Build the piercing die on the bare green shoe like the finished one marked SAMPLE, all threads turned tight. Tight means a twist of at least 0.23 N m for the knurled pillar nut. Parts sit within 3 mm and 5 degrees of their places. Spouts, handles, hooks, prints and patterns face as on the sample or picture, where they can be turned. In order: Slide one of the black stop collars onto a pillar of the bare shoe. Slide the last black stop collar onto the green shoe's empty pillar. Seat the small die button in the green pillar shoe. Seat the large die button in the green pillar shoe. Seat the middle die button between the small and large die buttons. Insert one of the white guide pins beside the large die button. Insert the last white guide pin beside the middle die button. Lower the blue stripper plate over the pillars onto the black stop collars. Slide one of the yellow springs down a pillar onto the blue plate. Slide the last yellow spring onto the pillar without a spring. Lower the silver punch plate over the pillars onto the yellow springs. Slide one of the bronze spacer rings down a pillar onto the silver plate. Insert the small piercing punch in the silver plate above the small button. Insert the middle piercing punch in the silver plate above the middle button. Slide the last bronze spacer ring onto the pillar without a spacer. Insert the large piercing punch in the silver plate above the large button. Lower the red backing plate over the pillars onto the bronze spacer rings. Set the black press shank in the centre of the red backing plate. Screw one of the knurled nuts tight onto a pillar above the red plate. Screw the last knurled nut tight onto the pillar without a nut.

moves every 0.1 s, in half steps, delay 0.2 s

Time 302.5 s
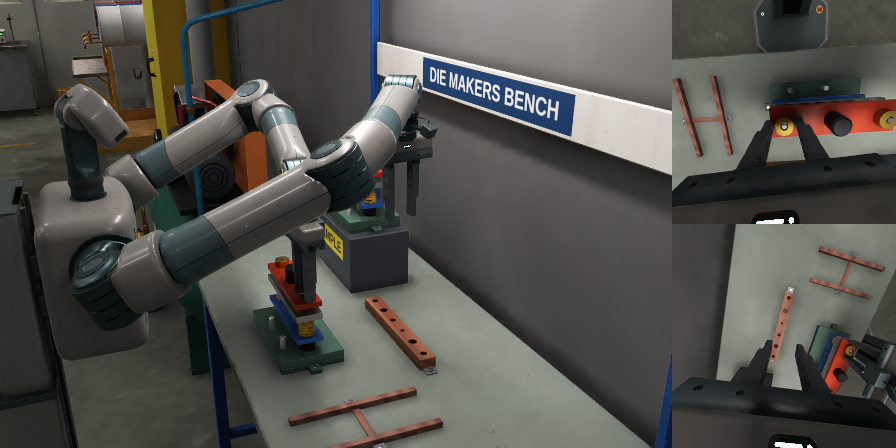C522 R535632592500600500411500455043e501584516 L482670574500600500440500580044e452579649

L499498501500358500500
L497498500500396500500
hold
hold
L499498501500494500460
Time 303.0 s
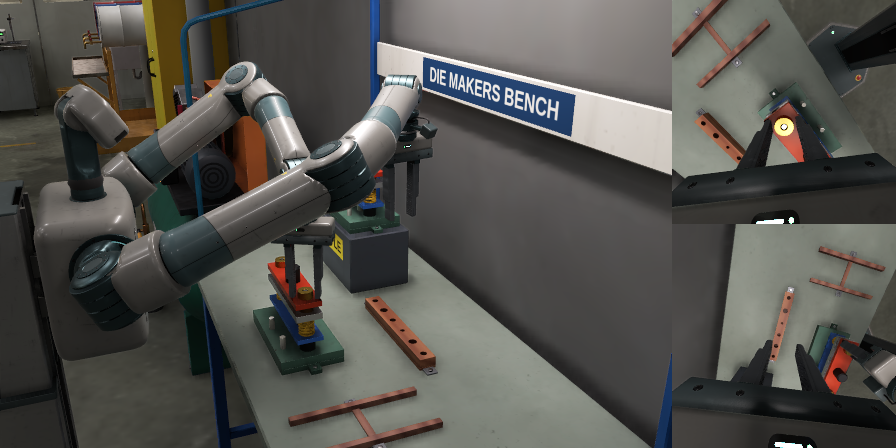C522 R535632592500600500411500455043e501584516 L482670574500600500400500508044e447569644

L499498501500498500460
L497498500500500500465
hold
L497498500500508500500
L497498500500546500500
L497498500500592500500
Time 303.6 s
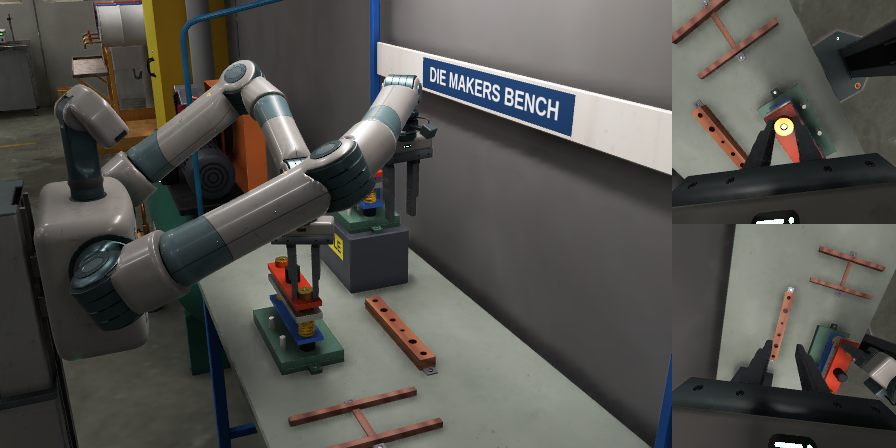C522 R535632592500600500411500455043e501584516 L482670574500600500400500505033e447569643

L497498500500626500500
L497498500500642500500
L497498500500646500500
L497498500500648500500
L497498500500650500500
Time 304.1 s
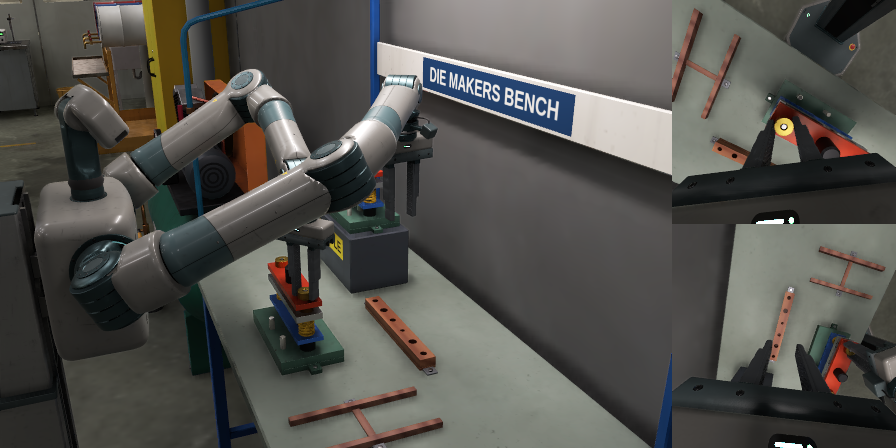C522 R535632592500600500411500455043e501584516 L482670574500600500427500568033e451578649

L497498500500650500500
L497498500500650500500e517552519
L497496500500650500500
L497496500500650500500
L497496500500650500500
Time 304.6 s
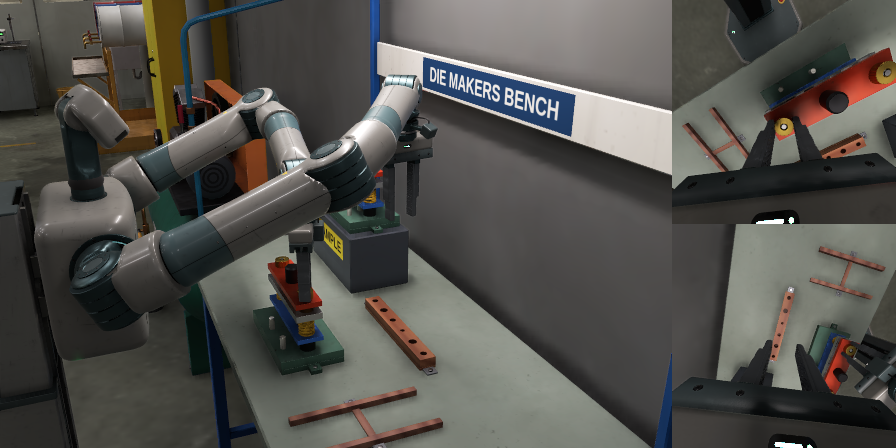C522 R535632592500600500411500455043e501584516 L482670574501600500522500598033e455588653

L497496500501648501500
L497496500501648501500e514544506
L497496500501648501500
L497496500500650500500
L497496500500650500500
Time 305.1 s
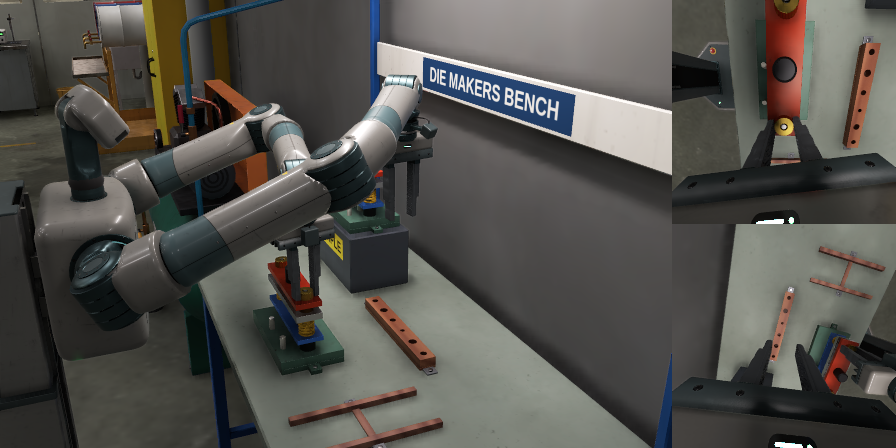C522 R535632592500600500411500455043e501584516 L482670574500600500595500531033e458597655

L497496500500650500500
L497496500500650500500e508536503
L499496501500650500500
L499496501500650500500
L499496501500650500500
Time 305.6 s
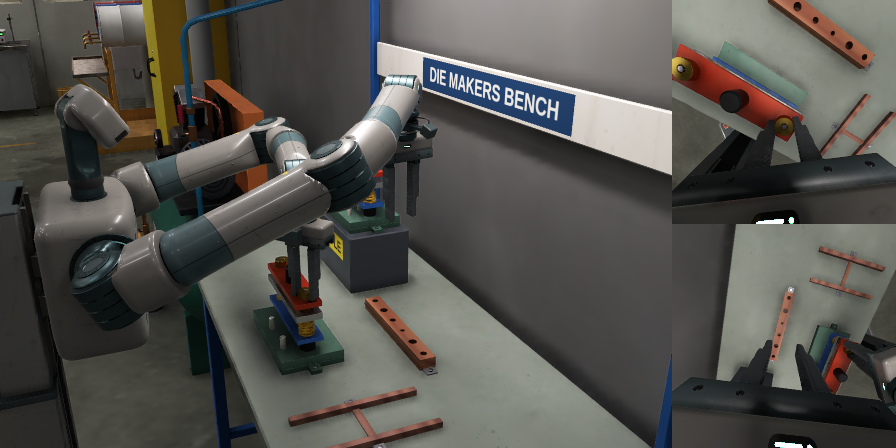C522 R535632592500600500411500455043e501584516 L482670574500600500574500433033e460605655

L499496501500650500500
L497496500501648499500e506526498
L497496500501648499500
L497496500501650499500
L497496500501650499500
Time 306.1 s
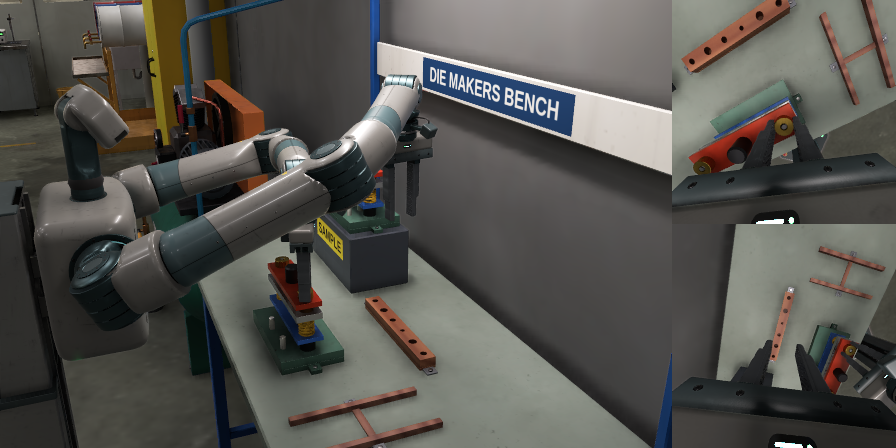C522 R535632592500600500411500455043e501584516 L482670574500600500479500402033e461611655

L497496500501642499500
L497494500501604499500
hold
hold
hold
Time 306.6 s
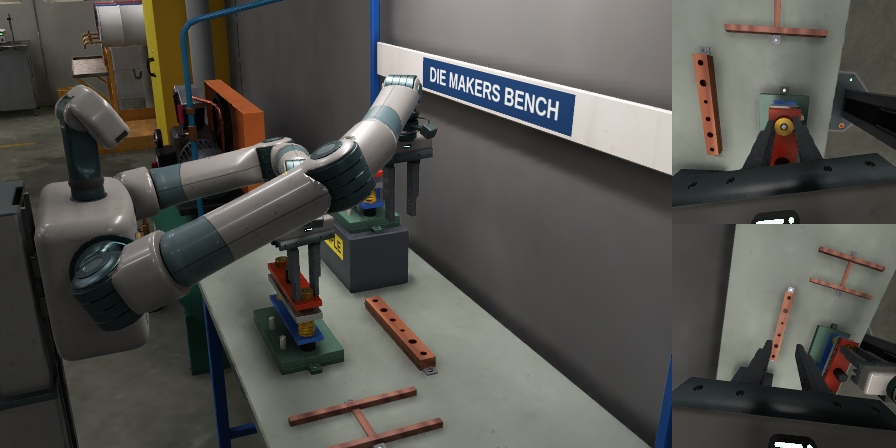C522 R535632592500600500411500455043e501584516 L482670574500600500412500453033e462616655

hold
hold
L497494500501500499510
hold
hold
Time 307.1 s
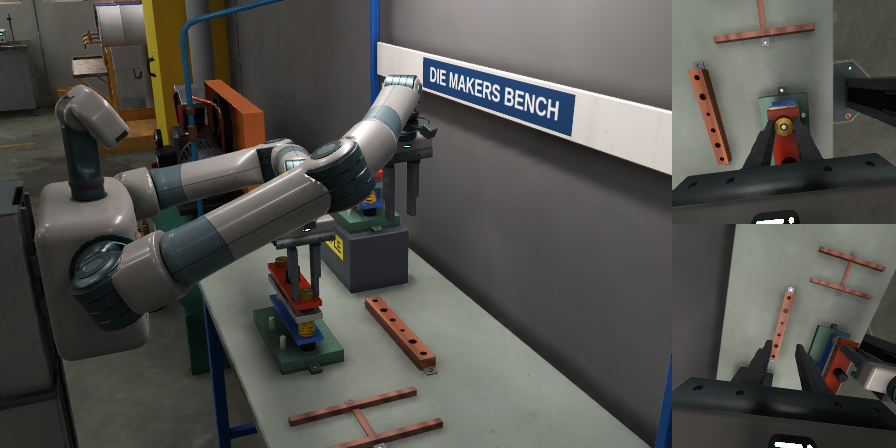C522 R535632592500600500411500455043e501584516 L482670574500600500407500462033e462616655

L499500501500500500500
L499500501500476500500
L499500501500434500500
L499498501500392500500e496480504
L497498500500368500500
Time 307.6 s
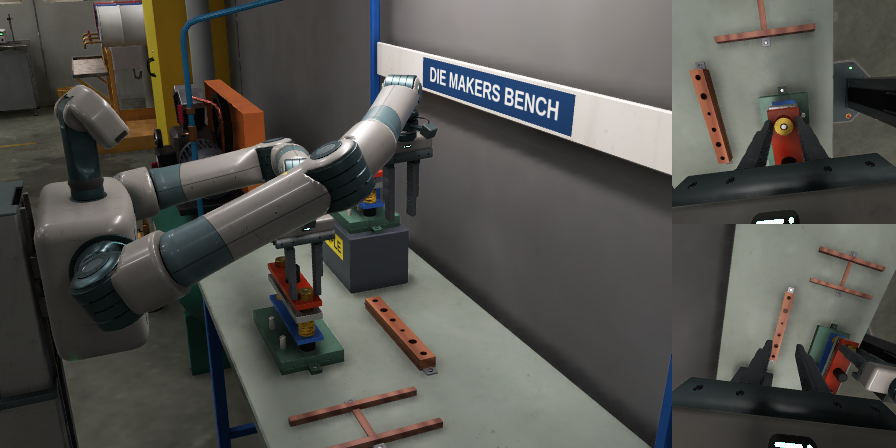C522 R535632592500600500411500455043e501584516 L482670574500600500410500457043e462615654

L497498500499358499500
L497500500499356499500
L497498500499356499500
L497498500500356500500e494474502
L496498501499354501500
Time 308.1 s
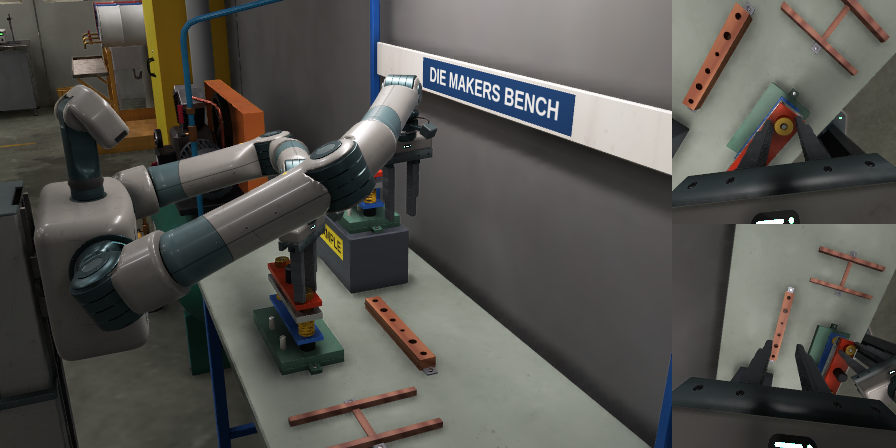C522 R535632592500600500411500455043e501584516 L482670574500600500469500405043e461611655

L497496500500354500500
L499498501499354499500
L497498500499354499500e491468502
L499498501499354499500
L497498500500354500500
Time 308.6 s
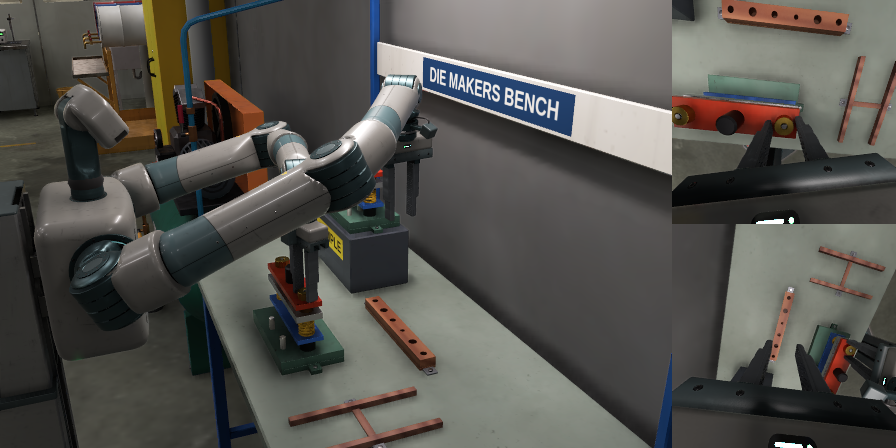C522 R535632592500600500411500455043e501584516 L482670574500600500565500424043e460605655

L497498500500356500500
L497498500499356501500e490468498
L499498501499354499500
L499498501499354499500
L497498500499354499500
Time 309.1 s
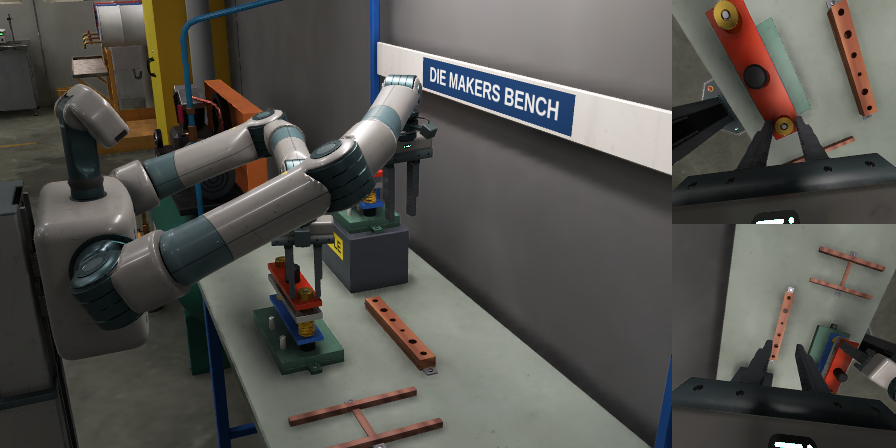C522 R535632592500600500411500455043e501584516 L482670574500600500599500515043e458598654

L497498500500356500500e488460492
L497498500500380500500
L497498500500422500500
hold
hold
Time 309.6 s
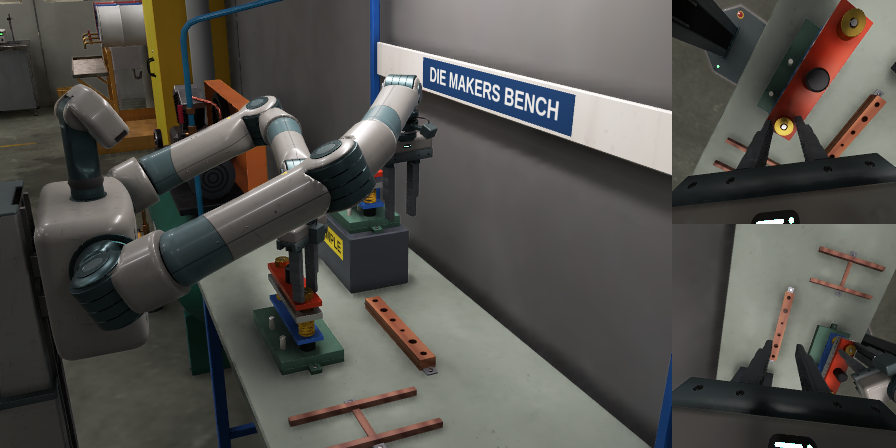C522 R535632592500600500411500455043e501584516 L483670574500600500536500593043e455589653

L499498501500496500460
L499498501500500500460
L497498500500500500462
hold
L497498500500522500500
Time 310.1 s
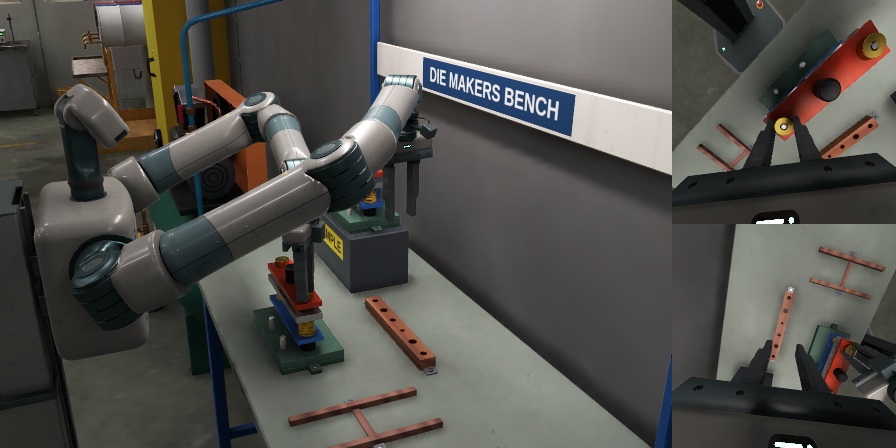C522 R535632592500600500411500455043e501584516 L482670574500600500526500597033e455588653

L497498500500560500500
L497498500500598500500
L497498500500618500500
L497498500500626500500
L497498500500628500500e511538506
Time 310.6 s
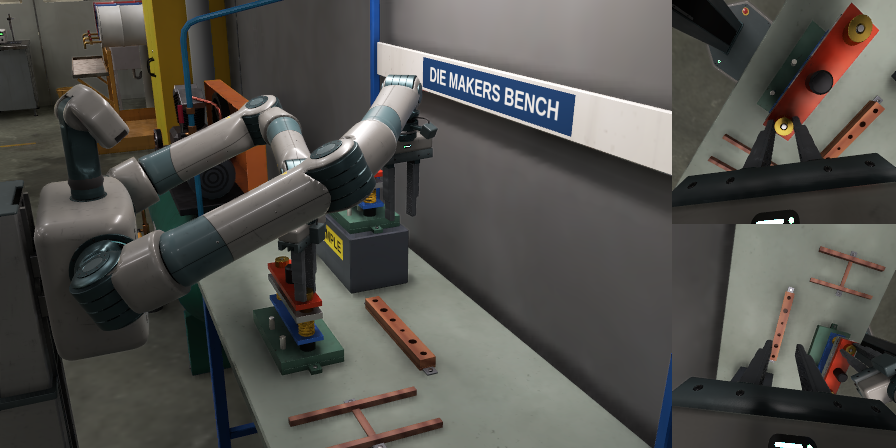C522 R535632592500600500411500455043e501584516 L482670574500600500550500587033e456591653

L497496500500630500500
L497496500500632500500
L497496500500632500500
L497496500500630500500
L497496500500630500500e508532503
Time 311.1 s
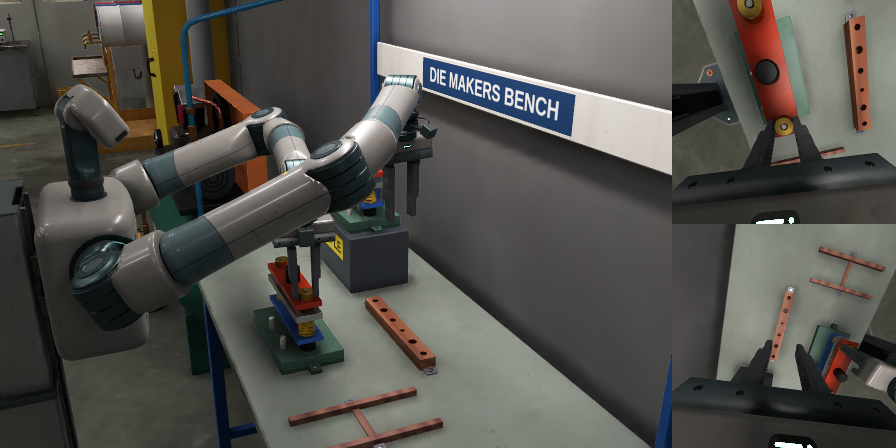C522 R535632592500600500411500455043e501584516 L482670574500600500600500506033e459600655

L497496500500630500500
L497496500500632500500
L497496500500632500500
L497496500500612500500
L499498501500574500500
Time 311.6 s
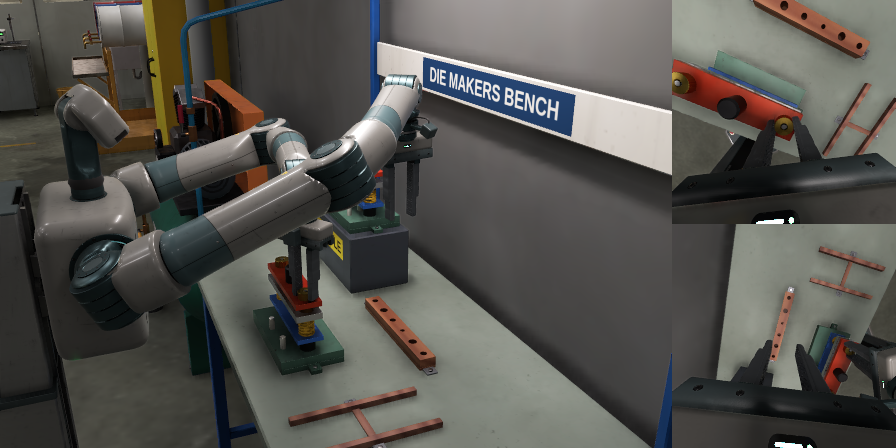C522 R535632592500600500411500455043e501584516 L482670574500600500567500426034e460606655

L497498500
hold
hold
hold
L497498500500538500500
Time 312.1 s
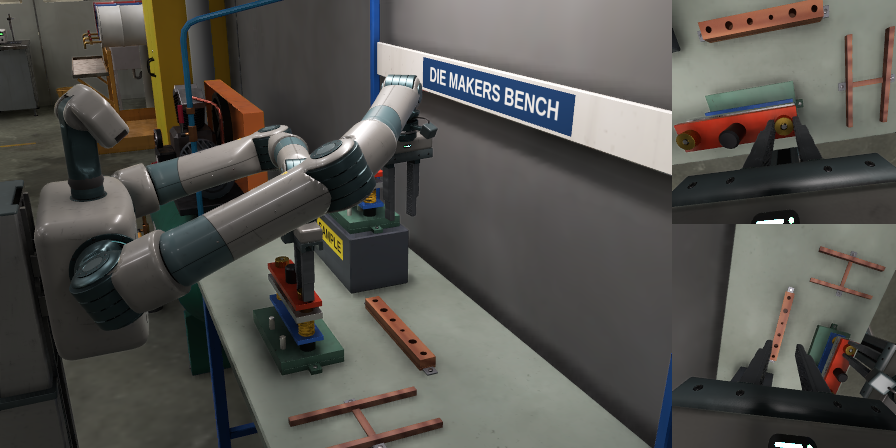C522 R535632592500600500411500455043e501584516 L482670574500600500532500405033e461608655

L497498500500576500500
L497498500500606500500e503516500
L497498500500610500500
L497498500500582500500
L497498500500548500500
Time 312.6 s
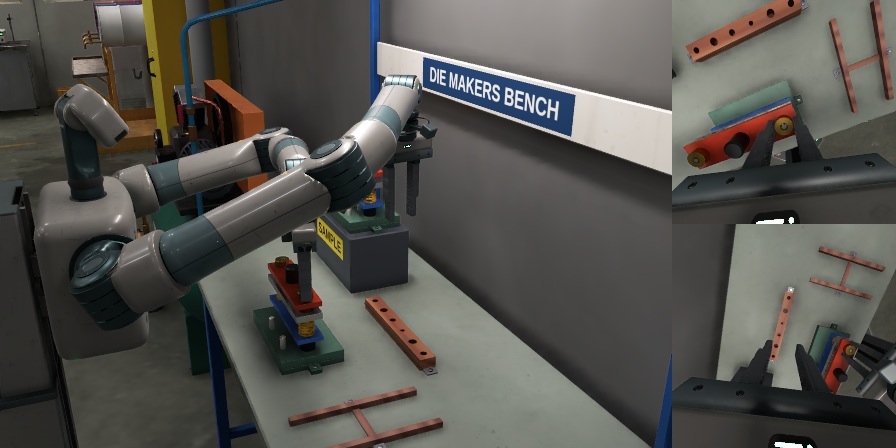C522 R535632592500600500411500455043e501584516 L483670574500600500495500400034e461610655

hold
hold
hold
hold
L497498500500504500510
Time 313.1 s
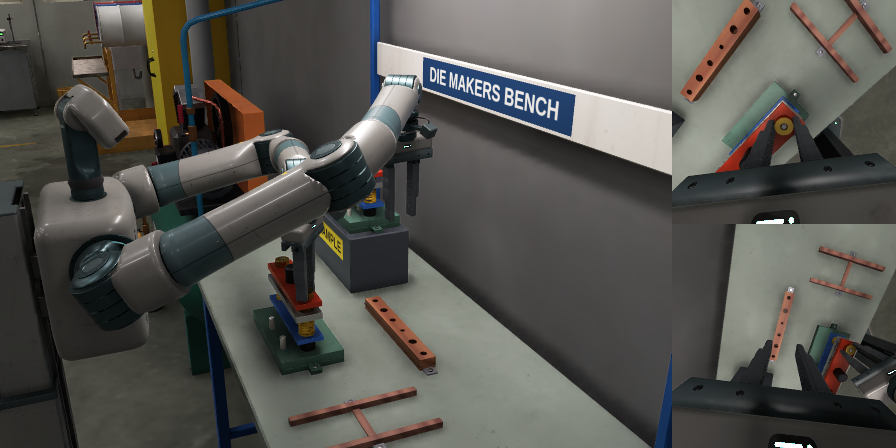C522 R535632592500600500411500455043e501584516 L482670574500600500469500405033e461611655

hold
hold
hold
L497494503
L497486503
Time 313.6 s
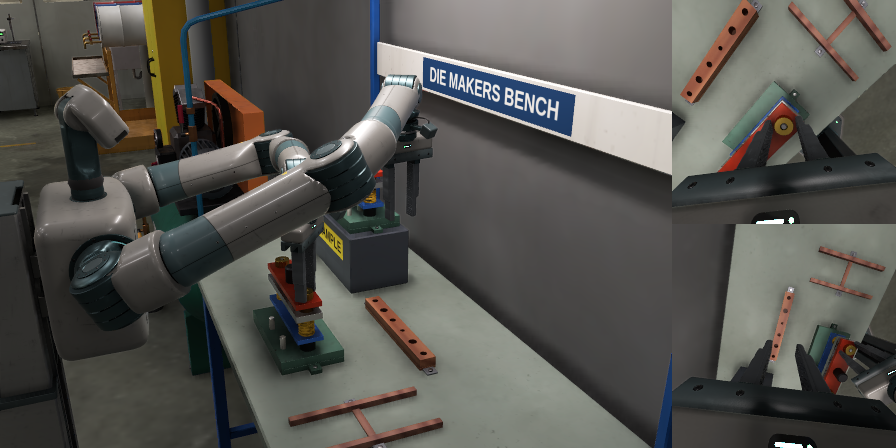C522 R535632592500600500411500455043e501584516 L482670574500600500467500406043e461611655

L496466504
L495444507
L489428523500500497527
L479424551
L467428580e456460571
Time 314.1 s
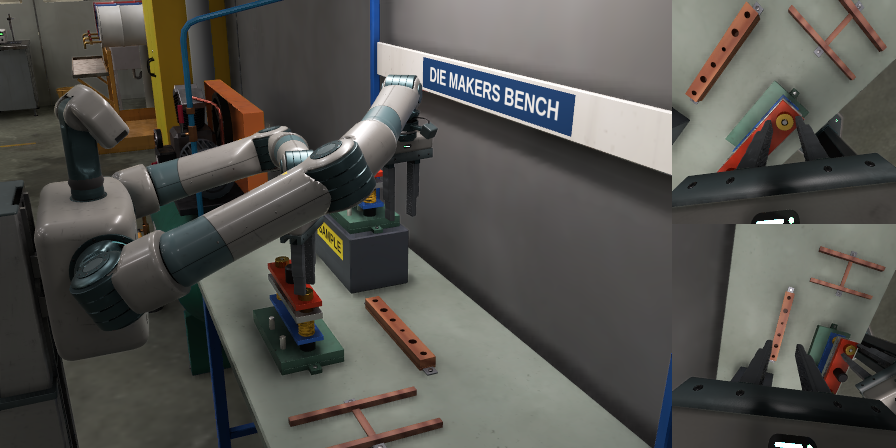C522 R535632592500600500411500455043e501584516 L482663575500600500467500406061e460607656

L462434598e438444587
L460440600e432446589
L463448591e437460580
L469460573e451478562
L477472552
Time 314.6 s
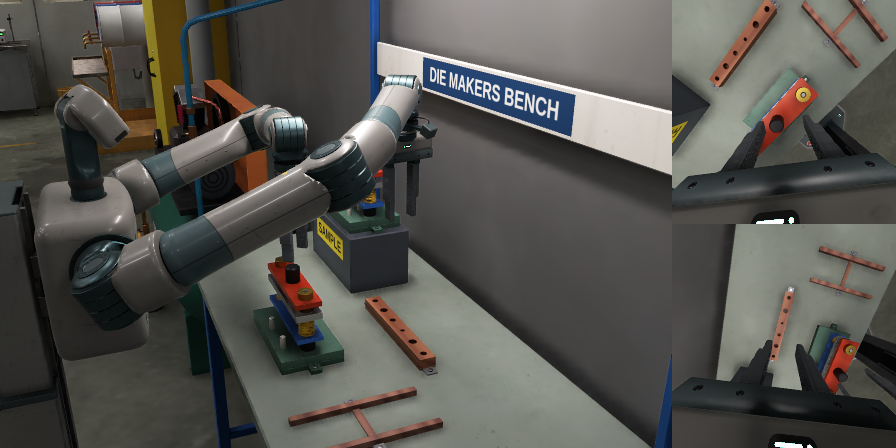C522 R535632592500600500411500455043e501584516 L476650593501600500467500406070e449597672

L485482532
hold
hold
hold
hold
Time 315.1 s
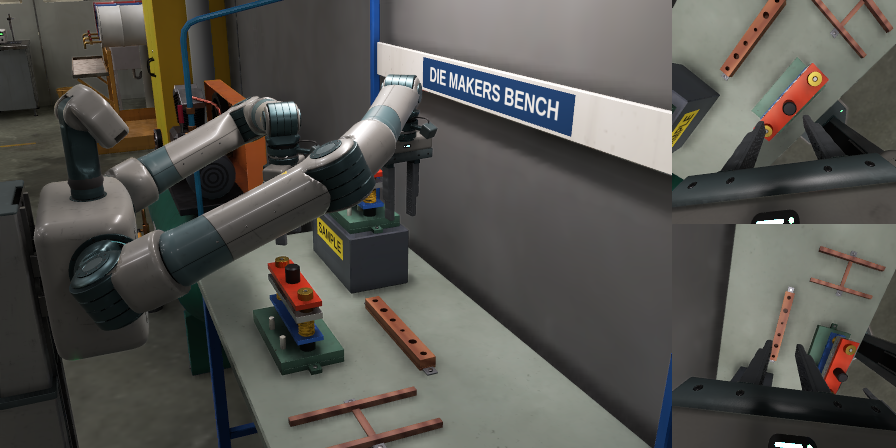C522 R535632592500600500411500455043e501584516 L473646600501600500467500406070e444595678

L497498500
hold
hold
L497498497
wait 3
L497498500
hold
hold
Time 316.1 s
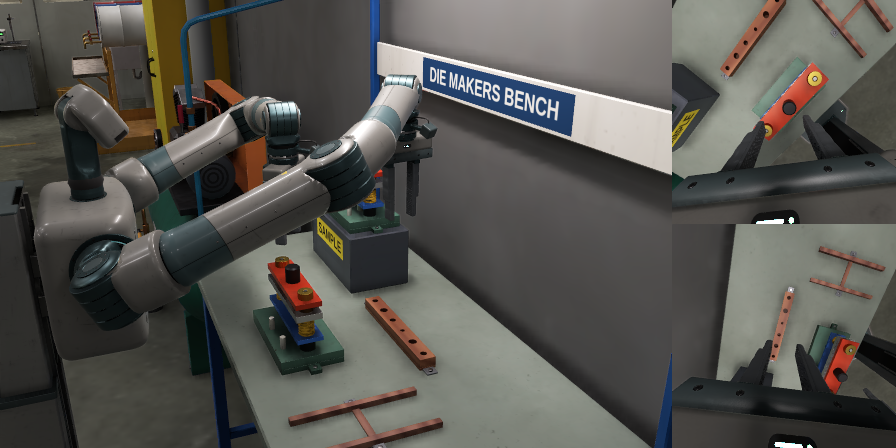C522 R535632592500600500411500455043e501584516 L473646599501600500467500406070e444595677

hold
hold
hold
hold
hold
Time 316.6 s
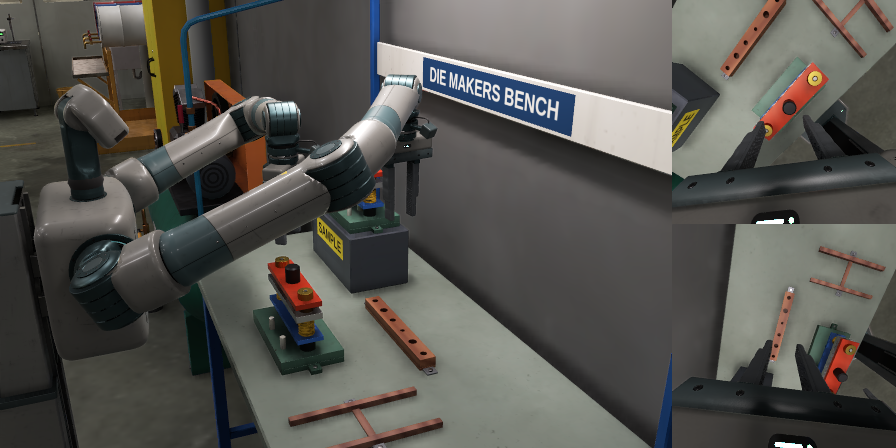C522 R535632592500600500411500455043e501584516 L473646600501600500467500406070e444595677

done
